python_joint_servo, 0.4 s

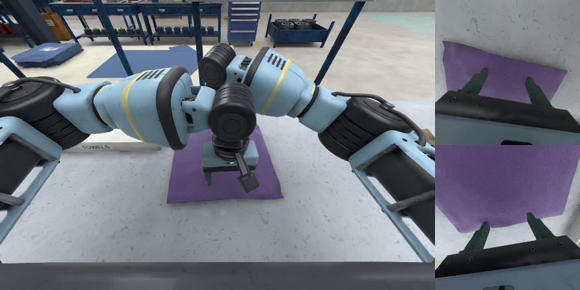R joints 116 7 -76 73 72 -96 59, 599 -1 78, 17 1 -98, -8 100 -1, 80. L joints 123 11 -87 108 95 -92 101, 387 -25 71, -6 0 -100, -6 100 0, 80. Torso joints 343. Base. Head 0 50. Camera 212 0 419, 64 0 -77, 0 -100 0
right.servo_j([2.023, 0.121, -1.332, 1.282, 1.254, -1.678, 1.031])
right.gripper.move(0.080)
left.servo_j([2.147, 0.184, -1.526, 1.880, 1.666, -1.603, 1.755])
left.gripper.move(0.080)
torso.move(0.343)
base.move(0.000, 0.000, 0.000)
head.move(-0.002, 0.872)

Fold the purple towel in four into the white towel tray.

right.servo_j([2.005, 0.121, -1.340, 1.261, 1.238, -1.657, 1.021])
right.gripper.move(0.074)
left.servo_j([2.126, 0.188, -1.543, 1.877, 1.640, -1.590, 1.746])
left.gripper.move(0.074)
